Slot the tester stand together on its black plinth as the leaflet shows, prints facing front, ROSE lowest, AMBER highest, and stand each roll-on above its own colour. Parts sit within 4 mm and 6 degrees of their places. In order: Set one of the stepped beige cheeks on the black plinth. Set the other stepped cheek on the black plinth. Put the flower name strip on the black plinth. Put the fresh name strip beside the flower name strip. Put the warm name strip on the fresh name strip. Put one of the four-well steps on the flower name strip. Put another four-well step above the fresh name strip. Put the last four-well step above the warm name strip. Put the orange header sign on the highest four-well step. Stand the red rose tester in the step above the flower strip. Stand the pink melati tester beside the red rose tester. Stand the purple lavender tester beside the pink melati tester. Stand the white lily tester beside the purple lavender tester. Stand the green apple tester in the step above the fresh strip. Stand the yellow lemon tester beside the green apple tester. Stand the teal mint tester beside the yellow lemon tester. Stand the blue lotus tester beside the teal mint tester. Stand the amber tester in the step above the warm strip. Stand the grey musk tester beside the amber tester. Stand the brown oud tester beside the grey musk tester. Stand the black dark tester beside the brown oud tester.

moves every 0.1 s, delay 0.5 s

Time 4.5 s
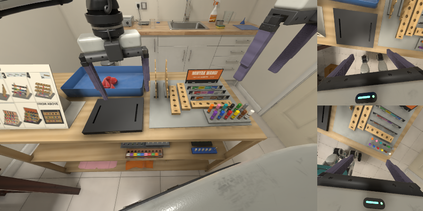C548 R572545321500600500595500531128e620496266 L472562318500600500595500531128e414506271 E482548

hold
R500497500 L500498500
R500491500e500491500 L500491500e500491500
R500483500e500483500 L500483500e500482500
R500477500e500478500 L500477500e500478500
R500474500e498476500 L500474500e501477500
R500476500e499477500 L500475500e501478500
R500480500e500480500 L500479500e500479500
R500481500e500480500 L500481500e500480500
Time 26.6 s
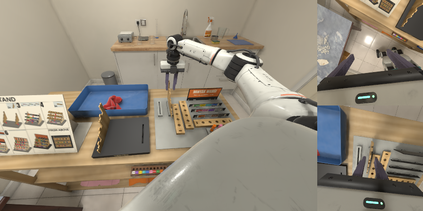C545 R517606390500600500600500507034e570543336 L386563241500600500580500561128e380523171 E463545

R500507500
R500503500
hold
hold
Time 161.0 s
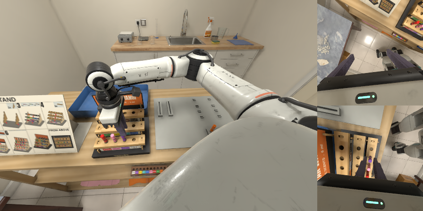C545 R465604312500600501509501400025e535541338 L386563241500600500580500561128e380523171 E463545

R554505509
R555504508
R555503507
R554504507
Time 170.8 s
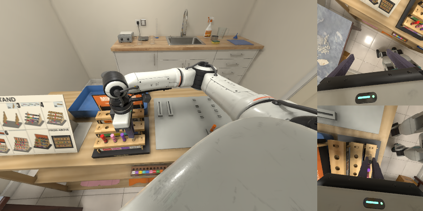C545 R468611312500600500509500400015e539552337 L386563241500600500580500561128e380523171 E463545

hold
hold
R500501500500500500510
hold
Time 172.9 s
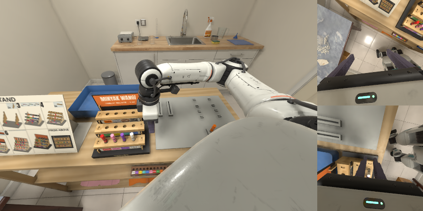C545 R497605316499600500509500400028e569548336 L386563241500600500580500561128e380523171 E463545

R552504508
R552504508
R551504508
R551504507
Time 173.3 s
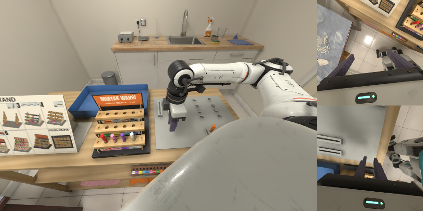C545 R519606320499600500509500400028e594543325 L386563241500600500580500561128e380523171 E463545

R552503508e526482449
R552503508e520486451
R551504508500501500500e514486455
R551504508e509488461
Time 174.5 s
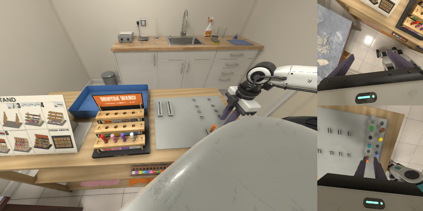C545 R587611330499600500507500400028e626524269 L386563241500600500580500561128e380523171 E463545

R513515502
R504514501
hold
R500502500
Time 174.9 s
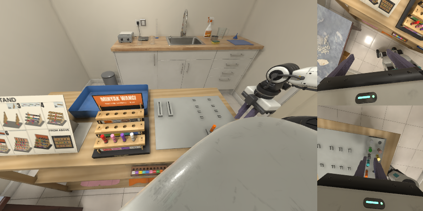C545 R607614334499600500507500400028e626523265 L386563241500600500580500561128e380523171 E463545

hold
hold
hold
hold
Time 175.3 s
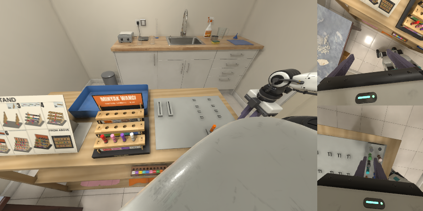C545 R611619334500600500507500400028e626525266 L386563241500600500580500561128e380523171 E463545

hold
R500506500500501500500
R500513500
R500517500
R500517500
R500512500
R500507500
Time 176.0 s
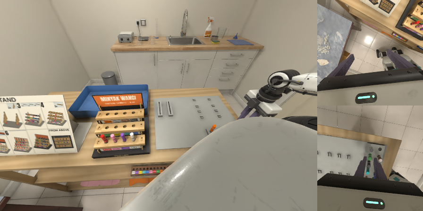C545 R611619334500600500507500400028e626525266 L386563241500600500580500561128e380523171 E463545

hold
hold
R500500500500500500472
hold
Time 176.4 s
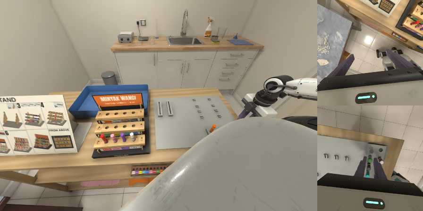C545 R611626334500600500506500400028e626526268 L386563241500600500580500561128e380523171 E463545

hold
hold
hold
hold
R500498500
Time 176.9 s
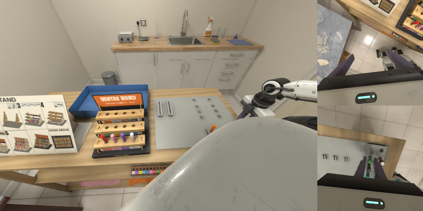C545 R611628334500600500506500400028e626526269 L386563241500600500580500561128e380523171 E463545

R500490500e501502494
R500480499
R500466500
R499456500
R492458499
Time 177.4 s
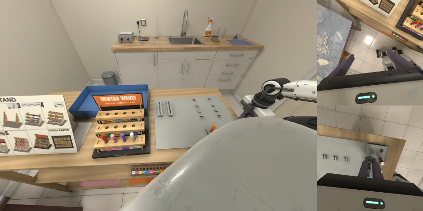C545 R611627334500600500506500400015e626526269 L386563241500600500580500561128e380523171 E463545

R483467498e499495495
R469481497e500499501
R457493496e500500509
R450498495e499499516
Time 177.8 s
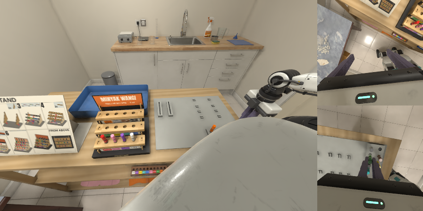C545 R611614334500600501506501400015e626524264 L386564241500600500580500561128e380523171 E463545

R447497495e499502521
R446497494e498505526
R446497495e497507531
R446497495e494511538
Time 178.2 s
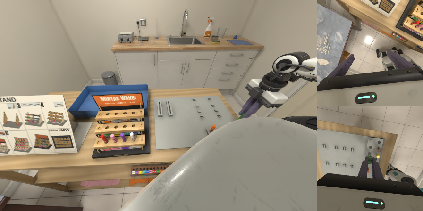C545 R598604333500600500506500400015e626522264 L386563241500600500580500561128e380523171 E463545

R446496495
R446496495
R446497495500499500500
R446497495
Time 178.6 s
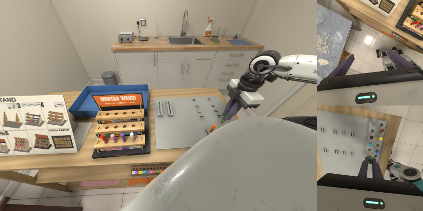C545 R575603330501600500506500400015e625524276 L386563241500600500580500561128e380523171 E463545

R446497495
R446496496
R445496496
R445497496
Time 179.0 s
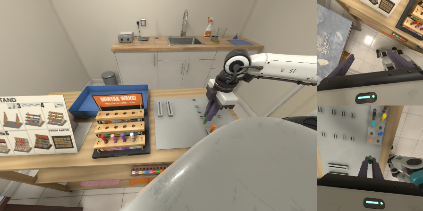C545 R551601328501600500507500400015e619530297 L386564241500600500580500561128e380523171 E463545

R446497496
R446496496e444512531
R446496497500499501500
R445496497e444502519
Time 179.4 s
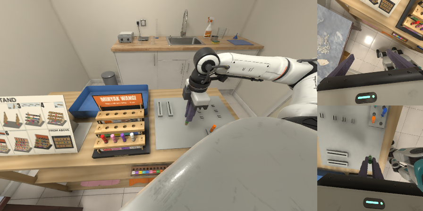C545 R527600326501600500507500400015e601541320 L386564241500600500580500561128e380523171 E463545

R445497496e444496514
R446498497e448488510
R446499498e451485506
R445499499
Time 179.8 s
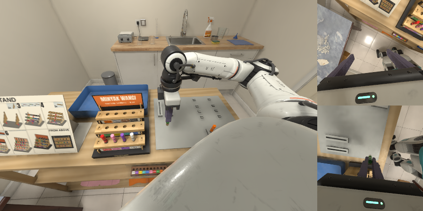C545 R503597324501600500508500400015e575547334 L386563241500600500580500561128e380523171 E463545

R445500499
R445501499
R446500500
R446498501
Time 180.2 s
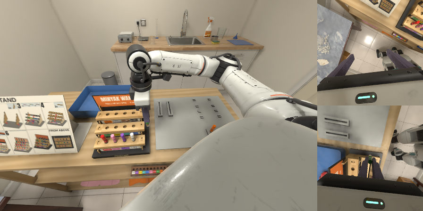C545 R479597323501600500508500400015e551543339 L386563241500600500580500561128e380523171 E463545

R448497502
R456498502
R466501502
R480508503
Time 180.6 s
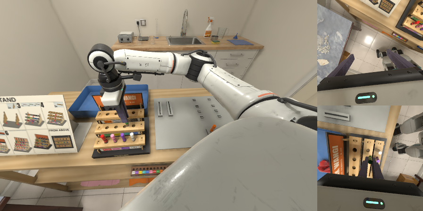C545 R456597322502600500508499400015e527542336 L386563241500600500580500561128e380523171 E463545

R491514502
R498512501500499501500
R500505501
R500501501
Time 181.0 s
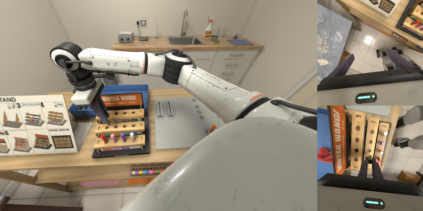C545 R436596322501600500508500400015e510540328 L386563241500600500580500561128e380523171 E463545

hold
hold
hold
hold
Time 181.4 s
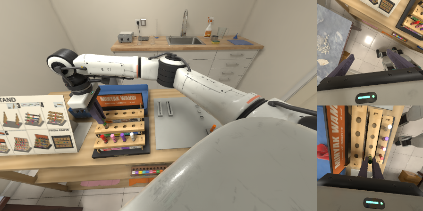C545 R434600323500600500509500400015e508541327 L386563241500600500580500561128e380523171 E463545

R500501500
R500503500
R500505500
R500505500
R500505501
R500505500
R500506500
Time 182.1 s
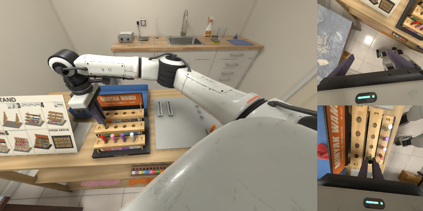C545 R434601323500600500509500400015e508542327 L386563241500600500580500561128e380523171 E463545

R500506500
R500506500
R500505500
R500504500
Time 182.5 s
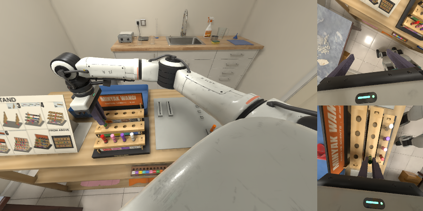C545 R434603323500600500509500400015e508543327 L386563241500600500580500561128e380523171 E463545

hold
hold
R500502500500500500510
hold
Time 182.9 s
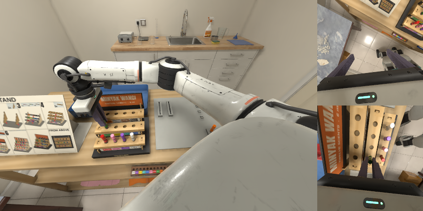C545 R434606323500600500509500400015e509544327 L386563241500600500580500561128e380523171 E463545

hold
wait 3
R500494500
R500485500
R502478500
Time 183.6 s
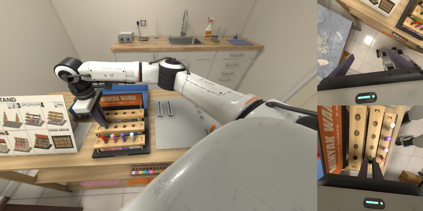C545 R434606323500600500509500400024e509544327 L386563241500600500580500561128e380523171 E463545

R506474500
R515479501
R528491502
R541502503
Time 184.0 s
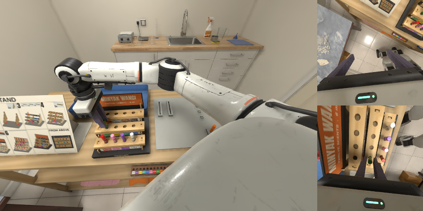C545 R434605323500600500509500400025e509543327 L386563241500600500580500561128e380523171 E463545

R549506503
R552506502499501500503
R553506502
R553506502
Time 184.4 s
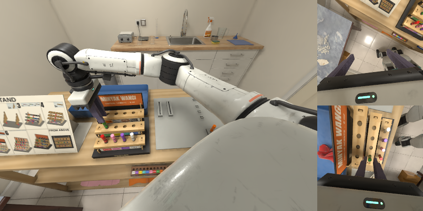C545 R439595323500600500509500400025e515540331 L386563241500600500580500561128e380523171 E463545

R553506501
R553506501
R553506501
R553506501
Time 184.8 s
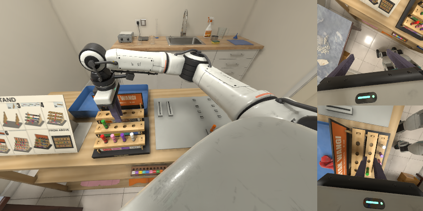C545 R460597325499600500508500400025e537543338 L386563241500600500580500561128e380523171 E463545

R553507501
R553508500
R553507500
R553507500
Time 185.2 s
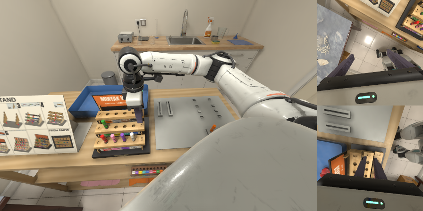C545 R483600325499600500508500400028e560545338 L386563241500600500580500561128e380523171 E463545

R552507500
R552507499
R553507499500501499500
R553507499
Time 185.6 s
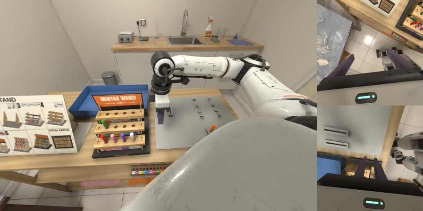C545 R506603326499600500508500400028e584544331 L386563241500600500580500561128e380523171 E463545

R552507499
R552507498e530482448
R552506498e524485447
R552506498e520485446
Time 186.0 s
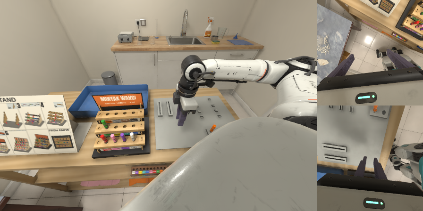C545 R529606326499600500508500400028e607538314 L386563241500600500580500561128e380523171 E463545

R553507498e513486450
R553507497e508486453
R552505497e505489456
R552503497e502492460
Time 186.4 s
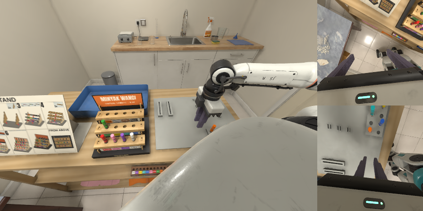C545 R552609325500600500507500400028e622530291 L386563241500600500580500561128e380523171 E463545

R552503497e500494465
R548504496e499496472
R539505497e499498481
R527509498
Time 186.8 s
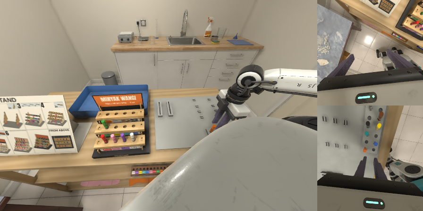C545 R576612324499600500507500400028e626525269 L386563241500600500580500561128e380523171 E463545

R514515499
R505514500
R501508501
hold
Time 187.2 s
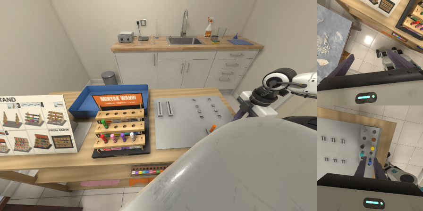C545 R597614323499600500507500400028e626523256 L386563241500600500580500561128e380523171 E463545

hold
hold
hold
hold
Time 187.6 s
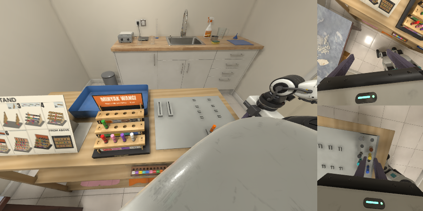C545 R603619322500600500507500400028e626524257 L386563241500600500580500561128e380523171 E463545

hold
R500506500
R500513500
R500517500
R501517500500501499500
R501513500e501505504
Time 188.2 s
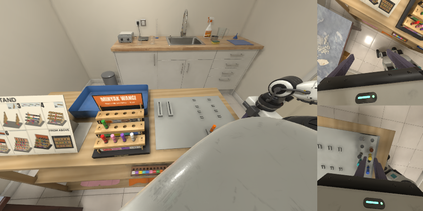C545 R603619322500600500507500400028e626524257 L386563241500600500580500561128e380523171 E463545

R500507500
hold
hold
R500500500500500500472
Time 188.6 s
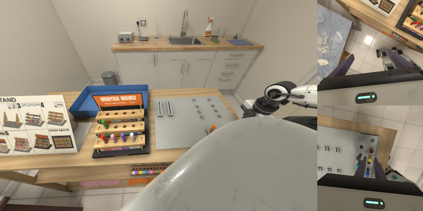C545 R603626322500600500506500400028e626525260 L386563241500600500580500561128e380523171 E463545

hold
hold
hold
hold
hold
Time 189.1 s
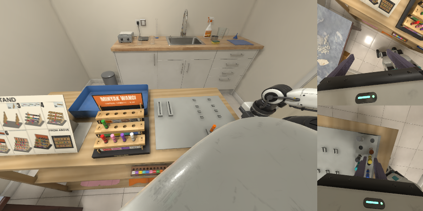C545 R603627322501600500506500400028e627526260 L386563241500600500580500561128e380523171 E463545

R500499500
R500491500
R499481500
R494469499
R487462500e499495490
R474463500
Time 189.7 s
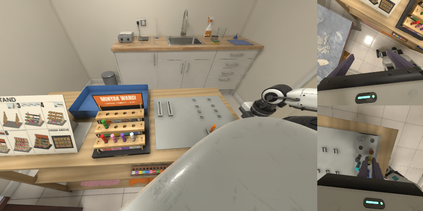C545 R603627322501600500506500400015e627526260 L386563241500600500580500561128e380523171 E463545

R462469501
R454477501
R450484500500499501500
R448491500500499501500
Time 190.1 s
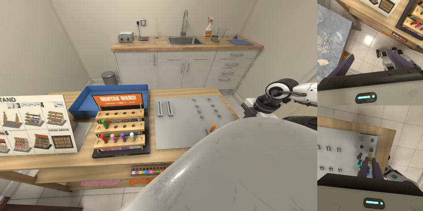C545 R601617322501600500506500400015e626523256 L386563241500600500580500561128e380523171 E463545

R447494501e497511545
R447496501e494514550
R447497501e488515555
R447497500e481517559
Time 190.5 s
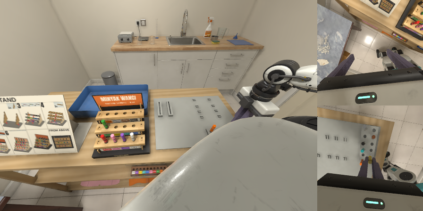C545 R584605322501600500506500400015e626522264 L386563241500600500580500561128e380523171 E463545

R447496501e475521560
R448496501
R448496501
R447496501
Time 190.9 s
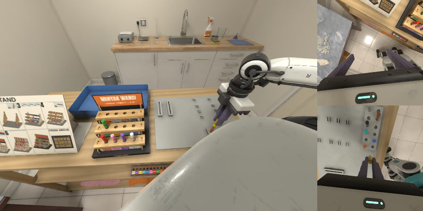C545 R561602323501600500507500400015e623527286 L386563241500600500580500561128e380523171 E463545

R447496501500499500500
R447497501e444516541
R447496501
R447496501
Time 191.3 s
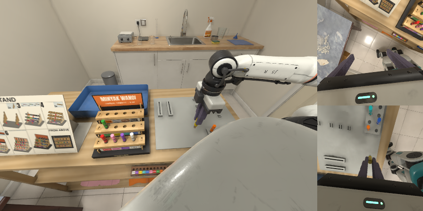C545 R538600323501600500507500400015e609537312 L386563241500600500580500561128e380523171 E463545

R447497500
R447497500e448500516
R447497500e448493511
R447498501e451494507
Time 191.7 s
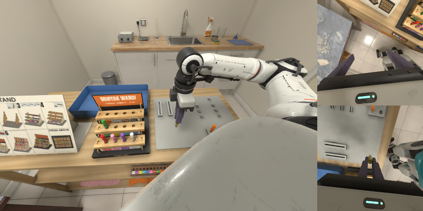C545 R515599323501600500507500400015e584545331 L386563241500600500580500561128e380523171 E463545

R447499501500499502500e452491503
R447499501e454486500
R447498501
R448498501
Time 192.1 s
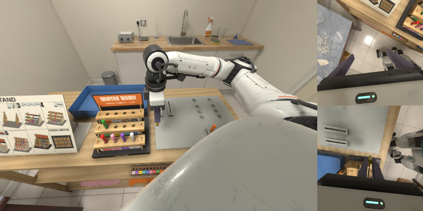C545 R491597323501600500507500400015e559546338 L386563241500600500580500561128e380523171 E463545

R451497502
R459498501501499501500
R468501501
R481508501
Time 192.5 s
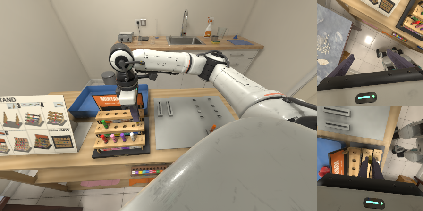C545 R468597323501600499508499400015e537541338 L386563241500600500580500561128e380523171 E463545

R492514501
R498512501
hold
hold
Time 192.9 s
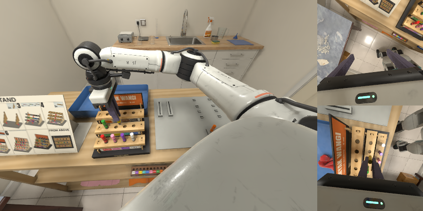C545 R449596323501600500509500400015e520540333 L386563241500600500580500561128e380523171 E463545

hold
hold
hold
hold
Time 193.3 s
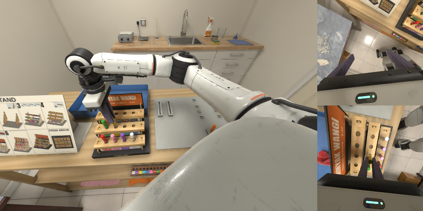C545 R445600324500600500509500400015e519542332 L386563241500600500580500561128e380523171 E463545

R500502500
R501503500
R501505500500501500500
R500505500
R500505500
R500505500
R500506500
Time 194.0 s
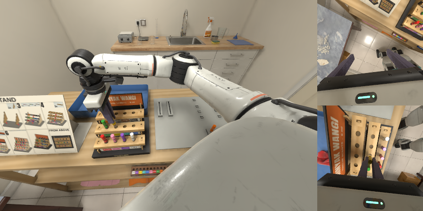C545 R445601324500600500509500400015e519542333 L386563241500600500580500561128e380523171 E463545

R500506500
R500506500
R500506500
R500504500
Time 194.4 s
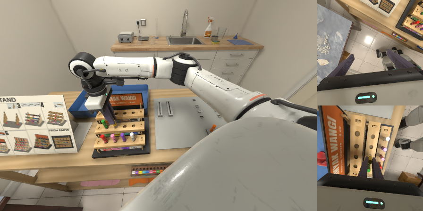C545 R445603324500600500508500400015e519543333 L386563241500600500580500561128e380523171 E463545

hold
hold
R500502500500500500510
hold
